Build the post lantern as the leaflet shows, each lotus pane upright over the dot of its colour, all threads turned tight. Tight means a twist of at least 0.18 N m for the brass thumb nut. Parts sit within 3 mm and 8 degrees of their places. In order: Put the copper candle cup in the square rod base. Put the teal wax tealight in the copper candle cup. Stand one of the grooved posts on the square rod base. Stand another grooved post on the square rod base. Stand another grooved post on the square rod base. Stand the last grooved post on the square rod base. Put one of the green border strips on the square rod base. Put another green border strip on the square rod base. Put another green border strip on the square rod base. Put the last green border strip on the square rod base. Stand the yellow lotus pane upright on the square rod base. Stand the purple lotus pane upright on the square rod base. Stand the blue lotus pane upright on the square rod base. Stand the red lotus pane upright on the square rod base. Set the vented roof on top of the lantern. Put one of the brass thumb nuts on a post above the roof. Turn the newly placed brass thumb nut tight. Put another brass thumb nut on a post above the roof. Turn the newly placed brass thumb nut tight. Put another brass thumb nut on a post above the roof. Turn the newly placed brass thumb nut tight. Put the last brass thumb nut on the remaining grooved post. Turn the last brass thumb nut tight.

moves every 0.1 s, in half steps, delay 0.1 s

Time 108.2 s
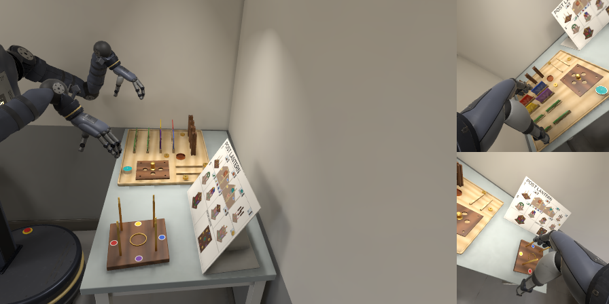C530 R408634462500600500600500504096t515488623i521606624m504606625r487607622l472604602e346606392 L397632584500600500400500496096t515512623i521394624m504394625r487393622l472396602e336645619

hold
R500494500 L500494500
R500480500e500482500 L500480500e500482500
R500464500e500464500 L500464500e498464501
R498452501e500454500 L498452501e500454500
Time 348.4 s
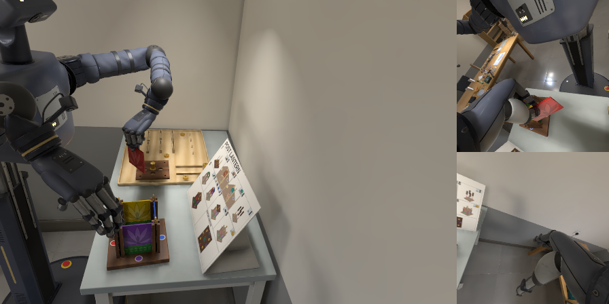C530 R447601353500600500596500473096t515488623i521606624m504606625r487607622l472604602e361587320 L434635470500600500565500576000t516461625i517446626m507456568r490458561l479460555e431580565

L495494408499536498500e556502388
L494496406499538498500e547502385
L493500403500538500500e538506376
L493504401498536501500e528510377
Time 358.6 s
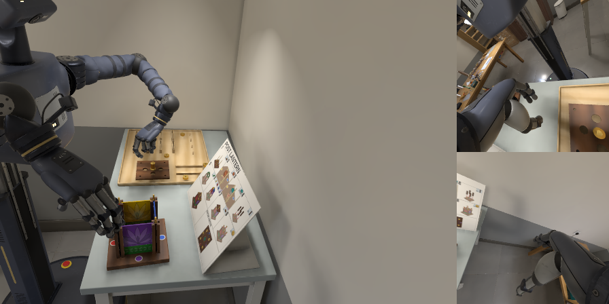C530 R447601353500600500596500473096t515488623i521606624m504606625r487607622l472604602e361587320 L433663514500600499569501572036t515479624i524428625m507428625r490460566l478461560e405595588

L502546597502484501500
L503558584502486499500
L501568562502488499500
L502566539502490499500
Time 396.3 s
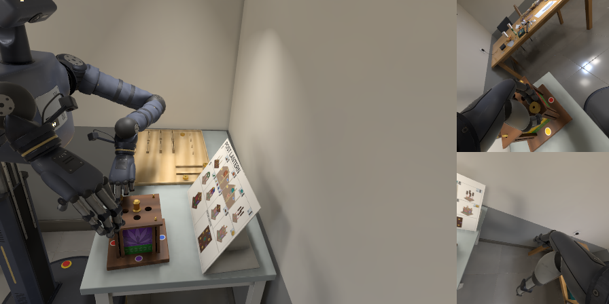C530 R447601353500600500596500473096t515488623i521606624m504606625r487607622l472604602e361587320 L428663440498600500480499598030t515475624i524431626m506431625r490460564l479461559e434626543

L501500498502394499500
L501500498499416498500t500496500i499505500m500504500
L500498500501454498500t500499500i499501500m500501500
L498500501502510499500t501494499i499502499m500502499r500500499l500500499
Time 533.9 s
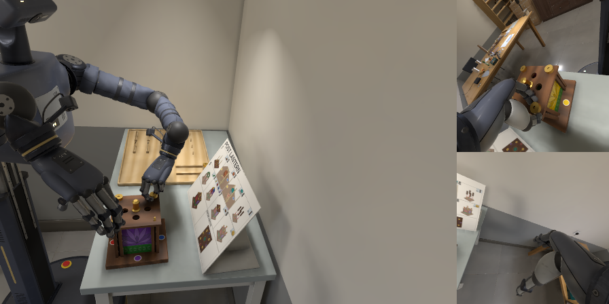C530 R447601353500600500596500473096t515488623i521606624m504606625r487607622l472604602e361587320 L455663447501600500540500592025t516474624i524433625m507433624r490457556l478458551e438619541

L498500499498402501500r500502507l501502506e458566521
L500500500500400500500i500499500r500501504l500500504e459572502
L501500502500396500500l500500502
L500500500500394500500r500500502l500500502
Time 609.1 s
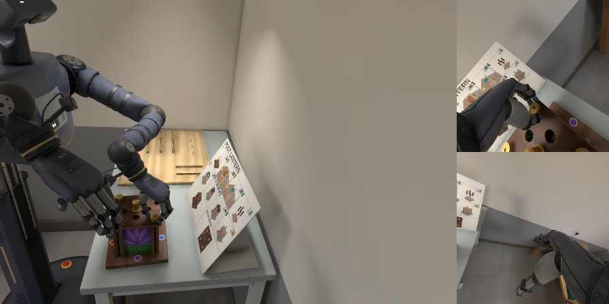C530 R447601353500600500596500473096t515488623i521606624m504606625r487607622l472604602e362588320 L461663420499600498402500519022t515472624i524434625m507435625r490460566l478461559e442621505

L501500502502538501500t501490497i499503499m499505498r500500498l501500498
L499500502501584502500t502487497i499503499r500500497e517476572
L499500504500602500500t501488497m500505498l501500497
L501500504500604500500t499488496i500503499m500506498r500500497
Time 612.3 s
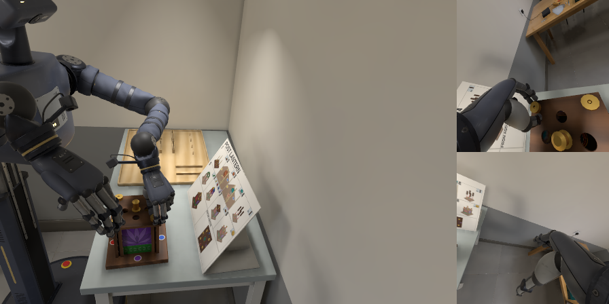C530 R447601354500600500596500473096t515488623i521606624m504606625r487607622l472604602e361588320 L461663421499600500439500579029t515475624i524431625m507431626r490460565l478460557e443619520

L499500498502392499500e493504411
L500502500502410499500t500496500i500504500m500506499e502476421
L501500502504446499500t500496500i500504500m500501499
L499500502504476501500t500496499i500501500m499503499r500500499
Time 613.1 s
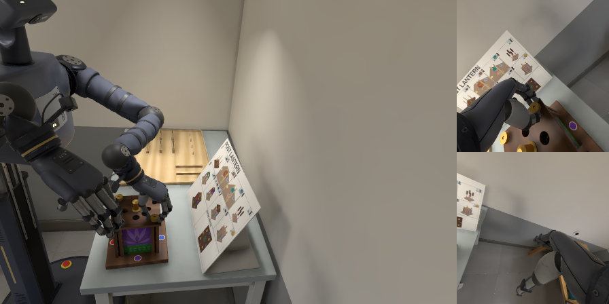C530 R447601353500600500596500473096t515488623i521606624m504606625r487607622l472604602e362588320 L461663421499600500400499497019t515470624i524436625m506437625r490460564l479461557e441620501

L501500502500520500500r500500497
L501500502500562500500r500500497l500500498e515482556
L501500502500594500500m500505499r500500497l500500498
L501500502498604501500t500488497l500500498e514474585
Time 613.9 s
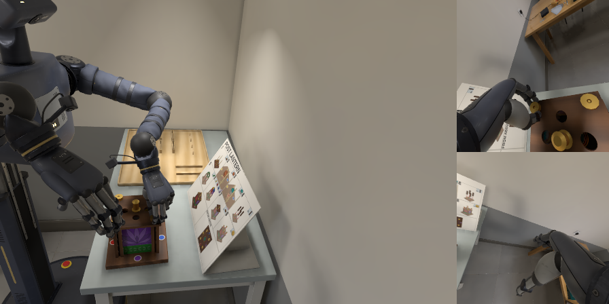C530 R447601353500600500596500473096t515488623i521606624m504606625r487607622l472604602e362588320 L461663421500600501440499580018t516469624i523436625m506437625r490460558l479460552e445612521

L500500500498578501500
L500500500499576502500t499487496i499507498m500506497r500499499l500499499
L500500500499576502500
L499500498498578501500
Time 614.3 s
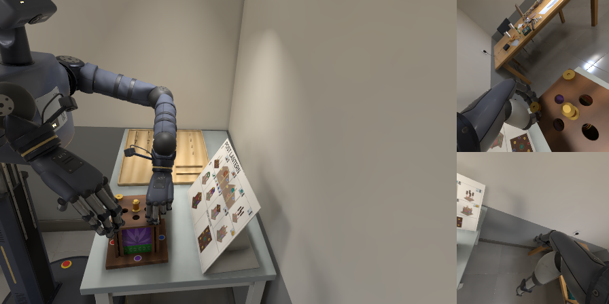C530 R447601353500600500596500473096t515488623i521606624m504606625r487607622l472604602e362588320 L461663421500600500503500600017t516469624i524437625m506437625r490459557l478459551e446608522

L499500498500586500500t499486496m500507498r500498499
L500500500500596500500e497502418
L499500498500604500500
L499500498500606500500
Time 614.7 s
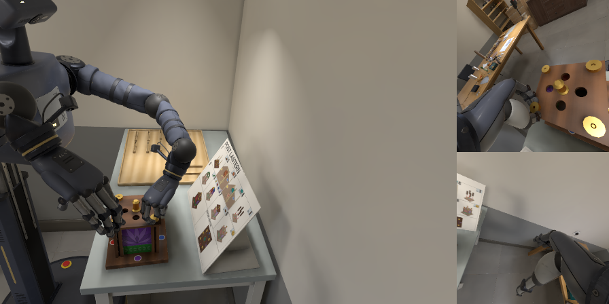C530 R447601353500600500596500473096t515488623i521606624m504606625r487607622l472604602e362588320 L461663421500600500564500577017t516469624i524437625m506437626r490457556l478458551e446611510

L498500499500586500500t499493498i499504499m500503499
L498500499500550500500t500499500i500499500m500499500
L498500501501498498500t500501500i500498500m500498500e503492503
L500500500501440498500t499502500i500497500m500496500e519506574
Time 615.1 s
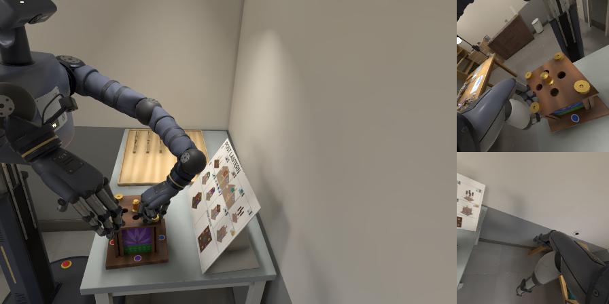C530 R447601353500600500596500473096t515488623i521606624m504606625r487607622l472604602e362588320 L461663420499600499593501537020t517471624i524436625m506437625r490457556l478458551e442608490

L501500502502406499500t499502499i500496500m500495500
L499500504500394500500t500502499e514510618
L499500502498398501500t500502500
L498500501498410501500i500499500m500498500r500501502l500501501
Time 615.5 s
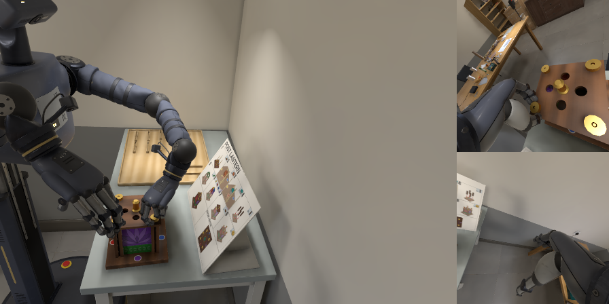C530 R447601353500600500596500473096t515488623i521606624m504606625r487607622l472604602e361588320 L461663421500600501558499582026t515474624i524432625m506433625r490457556l478458551e446610509

L499500498500420500500r500502506l501502505
L499498498499424498500i500499500r500501504l500501504
L498500501498424499500r500503504l500501503e497504528
L498500501498422501500r500502504l500500502e486554516
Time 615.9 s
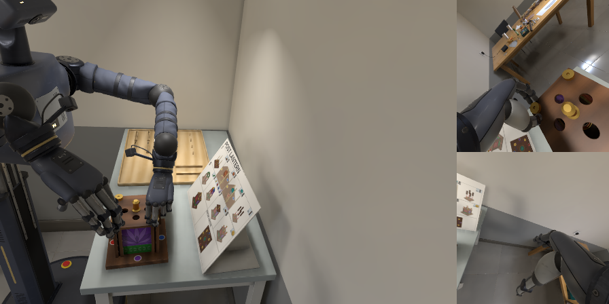C530 R447601353500600500596500473096t515488623i521606624m504606625r487607622l472604602e362588320 L461663421500600501498499600029t515475624i524431625m506431625r490459560l479460555e447605522

L498500501501414502500e480578495
L502500499500404500500l501500502
L502500499502396499500r500500502
L501498498502394499500t500497500i500503500m500504500r500499502l501501503
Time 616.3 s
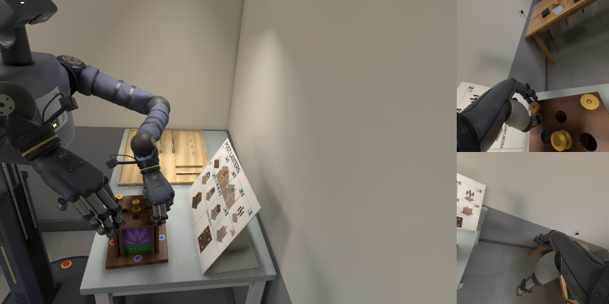C530 R447601354500600500596500473096t515488623i521606624m504606625r487607622l472604602e362588320 L461663421499600499432500573030t515475624i524431625m506431625r490461564l479460557e444617521

L499500498502392499500t500495500i500505500m500505500
L498500501502396499500m500505500l500500502e492500413
L498500501502428499500t500499500i500505500m500504500e499478434
L501500502502468499500t500496499i499501500m500501499
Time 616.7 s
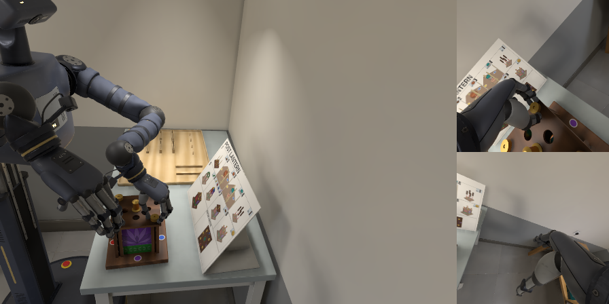C530 R447601353500600500596500473096t515488623i521606624m504606625r487607622l472604602e362588320 L461663420500600498400500507022t515472625i524435625m506435626r490460566l479461560e442622506

L501502502502526501500t501490497i499503499m500504498r500500497l500500498e510484522
L501500502502578499500t501484495i499505498m500506497
L501500504502602499500m500507497r500500497l501500497e518470584
L501500504500606500500t500485496i499506498m500508497r500500497l501499497
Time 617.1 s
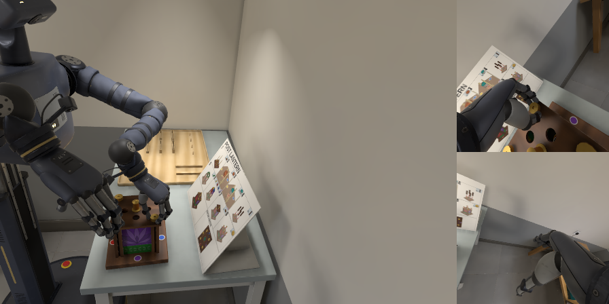C530 R447601353500600500596500473096t515488623i521606624m504606625r487607622l472604602e362588320 L461663420500600500407500536018t516470624i523437625m506436625r490460564l479461558e443618509

L503498503498600501500r500500497
L502498501498592501500t499486496r500500497l500500498
L502500501500586500500r500500497l500500498e509454527
L502500501498580501500e513440509
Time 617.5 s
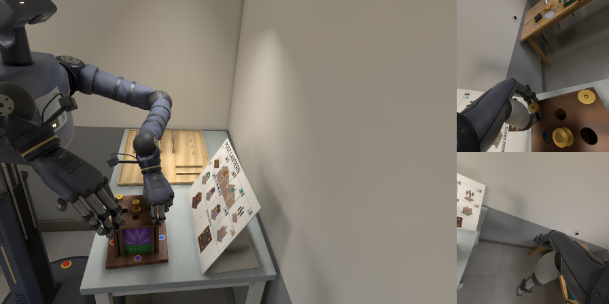C530 R447601353500600500596500473096t515488623i521606624m504606625r487607622l472604602e362588320 L461663421500600500453499589017t517469624i523438625m506437625r490460560l479460555e445612522

L502498501498576501500r500499497l500499498
L504498501498574501500
L504498499498574501500
L504498499498576501500t498485495r499499499l500499498
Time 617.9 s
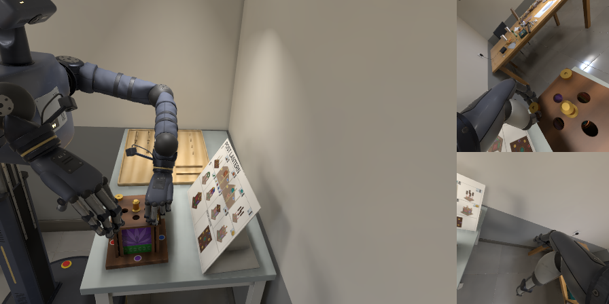C530 R447601353500600500596500473096t515488623i521606624m504606625r487607622l472604602e362588320 L461663421500600501501499600018t517470624i523438625m506437625r490459557l479459553e447606522

L504500499500588500500
L501500498500600500500e494504413
L501498498498606501500t497486496r500498499
L501498498499604502500t498488497i500505499m500507498r500499499
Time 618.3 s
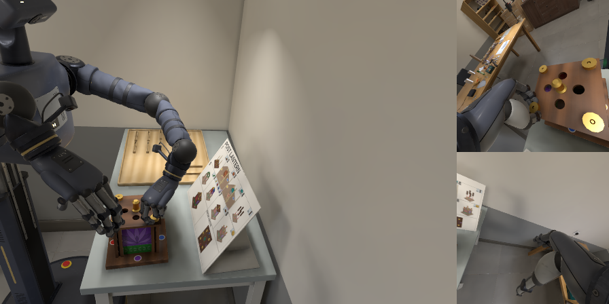C530 R447601354500600500596500473096t515488623i521606624m504606625r487607622l472604602e362588320 L461663421501600500568499573017t517469624i523437625m506437625r490458556l478458551e446609509

L499498496499576502500t499495499i500502499m500503499
L499498496500538500500t500501500i500499500m500499500r500501501
L499498498500480500500t500501500i499498500m500498500
L499500498500428500500t499502500i499497500m500497500e519510588
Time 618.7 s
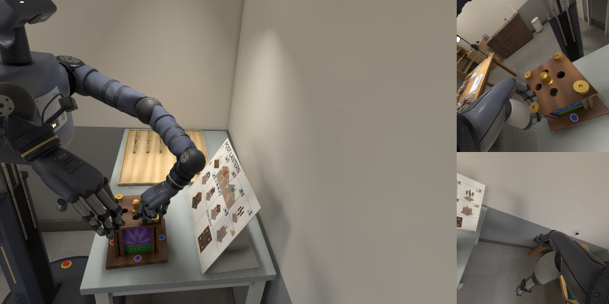C530 R447601353500600500596500473096t515488623i521606624m504606625r487607622l472604602e362588320 L461663421500600500592500539020t518471624i524436625m506436625r490458556l478458551e443608491

L500500500500402500500t499502500i500497500m500496500
L499498502498396501500
L498498501498404501500i500499500e507490591
L496498499498414501500t500501500r500501502l500501501
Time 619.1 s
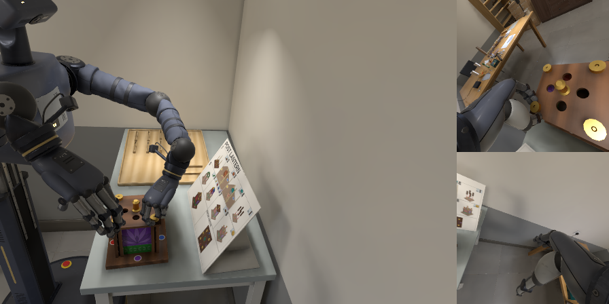C530 R447601354500600500596500473096t515488623i521606624m504606625r487607622l472604602e362588320 L461663421500600500545499590026t517473624i523433625m506432625r490458557l478458551e446609511

L498500499498420501500t499502500i500499500m500499500r500501504l501503503
L498500501499424502500i500499500l501502505e498498533
L498500501499424502500i500498500r500499505e491536521
L498502501500420500500t499501500r500500505l500500502e481572507
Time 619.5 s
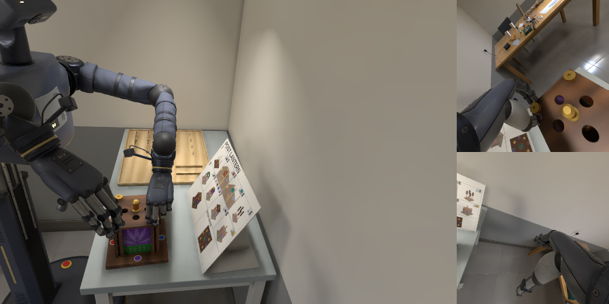C530 R447601353500600500596500473096t515488623i521606624m504606625r487607622l472604602e361588320 L461663421499600500487500599028t516475624i523432625m506431625r490459561l479461555e447606522

L500500500500410500500r500501504l500499503e478576487
L502498499500400500500r500501503
L501498498502396499500l500500503
L501500498502394499500t500495500i500503500m500505500
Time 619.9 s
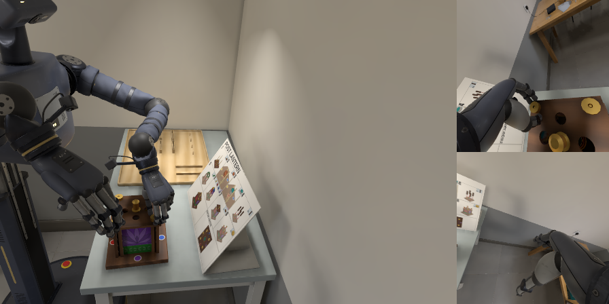C530 R447601353500600500596500473096t515488623i521606624m504606625r487607622l472604602e361588320 L461663421499600499427500569030t515475624i523431625m506431625r490460566l478460558e443619521

L500502500502394499500e492512413
L500502500502404499500e501480415
L501498502504438499500t500496500i500503500m500503500
L501500502504472501500t500501500i501503501m501500500
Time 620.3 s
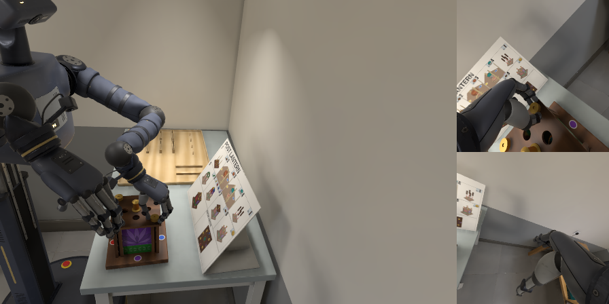C530 R447601353500600500596500473096t515488623i521606624m504606625r487607622l472604602e362588320 L461663420500600498400500504023t515472624i523434625m506435625r490460566l478461559e442621505

L501500502502490501500
L499500502t500497499i500499500m500502499
Lt501490498i499501499m499505499r500500498l501500499
Lt501484496i499505498m499508497r500500497l501500497
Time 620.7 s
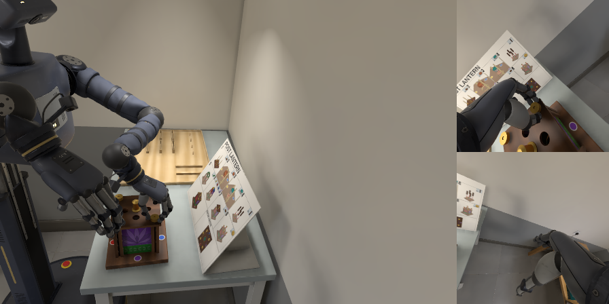C530 R447601353500600500596500473096t515488623i521606624m504606625r487607622l472604602e362588320 L461663421500600499400499497022t515472624i524436626m507435625r490460566l478461559e441621501

L500500500500514500500
L502500499500552500500t501486496i499506498m500508497r500500497e514482548
L502500499500588500500t501486496r500500497l501500498
L501500502500604500500t501485495m500508497l501499498
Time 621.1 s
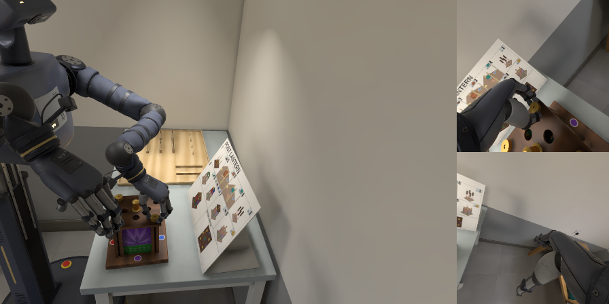C530 R447601353500600500596500473096t515488623i521606624m504606625r487607622l472604602e362588320 L461663421499600500403499523018t516469624i523437625m506436625r490460562l479461556e443619505

L501500502498604501500t500483495i499505499m500508497r500500497l500499498e510472578
L500500500498598501500l500500498
L500500500498592501500t499484495r500499497l500500498e510458537
L500500500498586501500l500499498
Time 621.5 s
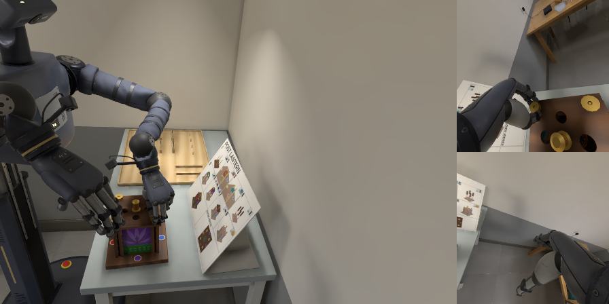C530 R447601353500600500596500473096t515488623i521606624m504606625r487607622l472604602e362588320 L461663421500600501444499583017t516469624i523437625m506436625r490460559l479460554e445613521

L500500500498578501500
L499500498498576501500t499485495r499499498l500499499
L499500498498576501500
L499500498498578501500
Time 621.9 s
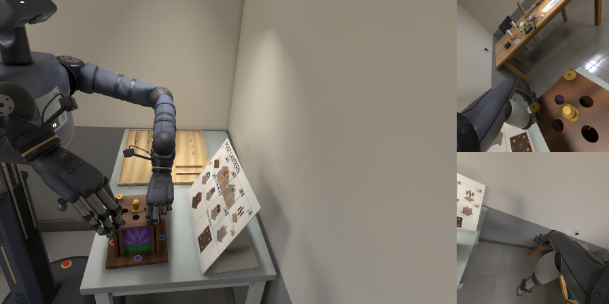C530 R447601353500600500596500473096t515488623i521606624m504606625r487607622l472604602e362588320 L461663421500600500500500600017t516469624i523437625m506436625r490459557l479459552e446608523

L499500498500584500500r500498499l500499499
L499500498500594500500e497504424
L499500498500602500500
L499500498500606500500e488480381
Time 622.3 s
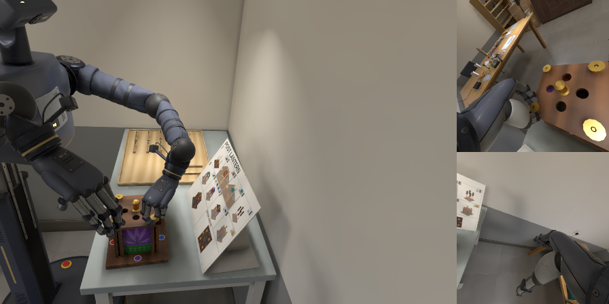C530 R447601353500600500596500473096t515488623i521606624m504606625r487607622l472604602e362588320 L461663421500600500561500579017t516469624i523437625m506436625r490457556l478458551e446611511

L498500499500594500500t499491497i500503499m500505498
L498498499500558500500t500498500i500501500m500501500
L498498501502510499500t500501500i500499500m500499500
L498500501502452499500t499502500i500497500m500497500
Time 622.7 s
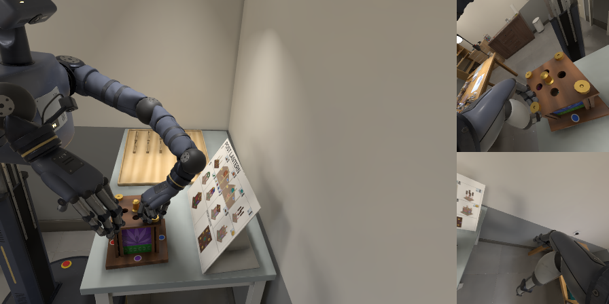C530 R447601353500600500596500473096t515488623i521606624m504606625r487607622l472604602e362588320 L461663420499600499593501537020t517471624i524436625m506437625r490457556l478458551e443608491

L501502502502410499500t499502500i500496500m500495500e520514608
L499500504502396499500t499502500i500496500
L499500502500398500500i500498500
L498500501498408501500t500502500m500499500r500502502l500501501
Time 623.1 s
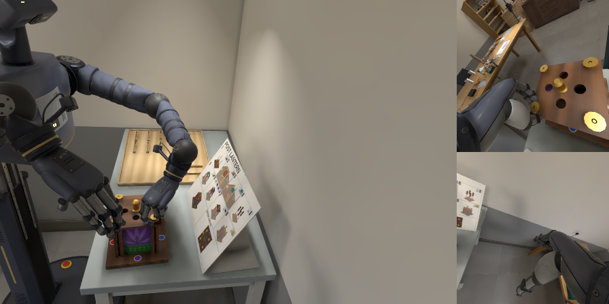C530 R447601354500600500596500473096t515488623i521606624m504606625r487607622l472604602e361588320 L461663421500600501553500585027t516473625i524432625m506432625r490457556l478458551e446610508

L498500501498418501500i500499500m500499500r500501504l501502505e505470561
L498500501500422500500r500502507l500502503e505466542
L498500501500424500500l501502505e498500525
L498500501500424500500t499501500r500500504l500500503e488548516
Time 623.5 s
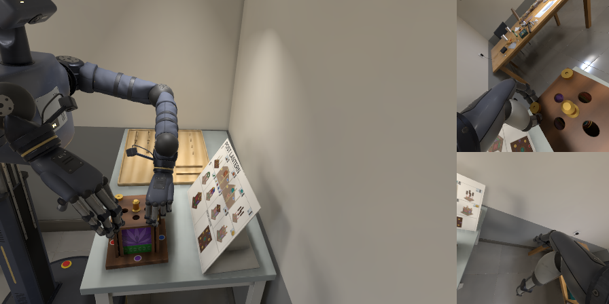C530 R447601353500600500596500473096t515488623i521606624m504606625r487607622l472604602e361588320 L461663421500600500494500600029t516475624i524431625m506431625r490459561l478460554e447605522

L500500500500416500500r500500502l500500503e479578499
L502500499500404500500r500500502l500500502
L502500499500398500500
L499500498502396499500t500498500i500501500m500502500r500501502l501501502
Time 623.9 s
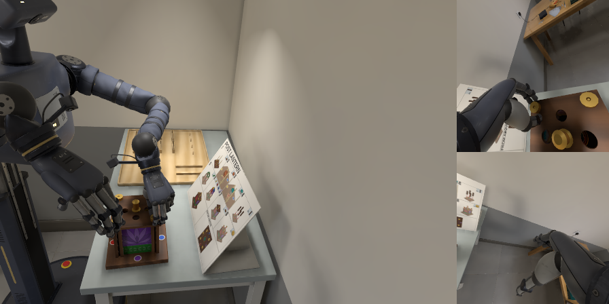C530 R447601354500600500596500473096t515488623i521606624m504606625r487607622l472604602e362588320 L461663421499600499434500575030t515476624i524431625m506431625r490459564l478460558e444617522

L499500498502394499500t500495500i500504500m500505500
L500500500502394499500t500495500m500505500e493502409
L498500501502420499500t500495500i500504500m500505500e500482428
L500498500504458499500t500499500i500499500m500501500
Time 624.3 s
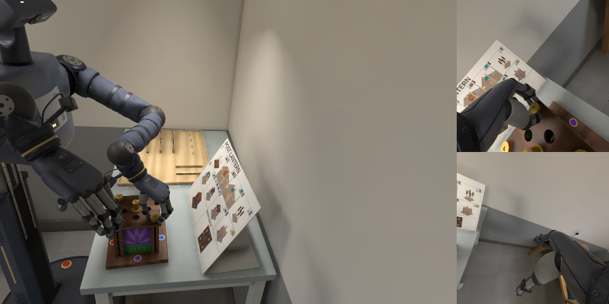C530 R447601353500600500596500473096t515488623i521606624m504606625r487607622l472604602e362588320 L461663420500600498400500510022t515472625i524434625m506435625r490460566l479461560e442622507

L501500502502514501500t501492498i500502500m500503499r500499499l500499499e508482508
L501500502502568501500t502487496i499505499m500506497r500500497l500500497
L501500504500598500500t502485495i499506498m500507497l501500497e517470582
L501500502500606500500t501485495i499505498m500507497r500500497l501500497
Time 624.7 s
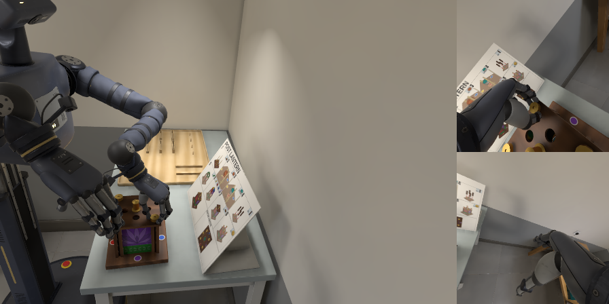C530 R447601353500600500596500473096t515488623i521606624m504606625r487607622l472604602e362588320 L461663420499600500405499532019t516470624i523436625m506436625r490460564l479461558e443618508

L501500502500602500500t499485495r500500497l501499497
L500498500498596501500i499506498r500500497
L500500500498590501500r500500497l500500498e508460531
L500500500498582501500t498486496r500500497l500500498e513440511
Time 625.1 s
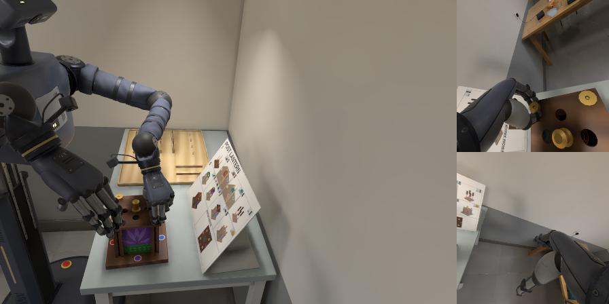C530 R447601353500600500596500473096t515488623i521606624m504606625r487607622l472604602e362588320 L461663421500600501451499587018t516469624i523436624m506436625r490460561l479460554e445612522

L502498499498574501500
L502498499498572501500
L502498499498574501500i499505499r500499498l500499499
L502498499498576501500
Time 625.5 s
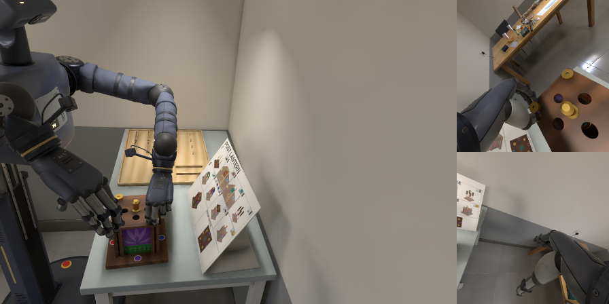C530 R447601353500600500596500473096t515488623i521606624m504606625r487607622l472604602e362588320 L461663421500600500498500600018t516469624i523436624m506436625r490460558l479460553e447605522

L501498498500584500500
L501498498500598500500t497487495r499499499l500499499e494508415
L499498498501606502500
L499498498501606502500t497488496
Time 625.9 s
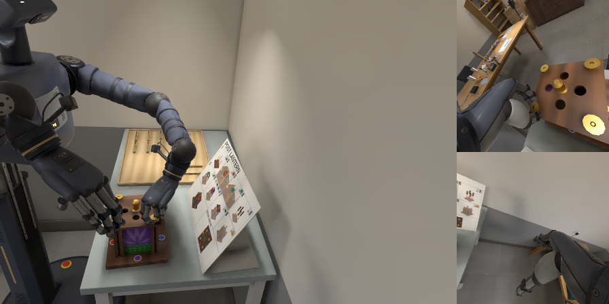C530 R447601353500600500596500473096t515488623i521606624m504606625r487607622l472604602e362588320 L461663421501600500565500576018t516468624i523435625m506436625r490459557l478459551e446610510

L497498497499584502500t499494499i500503499m500503499
L498498499499546502500t501500500i500499500m500500499r501500500l500501501
L498498499500492500500t501501500i500498500m500498500
L498498501502436499500t500502500i500497500m500497500e519508580
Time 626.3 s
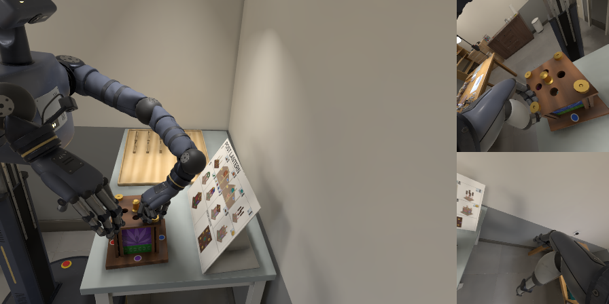C530 R447601353500600500596500473096t515488623i521606624m504606625r487607622l472604602e361588320 L461663421499600499593501537019t515470624i524435625m506436625r490459556l478459551e443608491

L499500502502404499500t500502500i500497500m500496501
L499500504500396500500i500499500m500497500e515504612
L496500501498402501500
L496498499498412501500t500502500i500499500m500499500r500501502l501500502
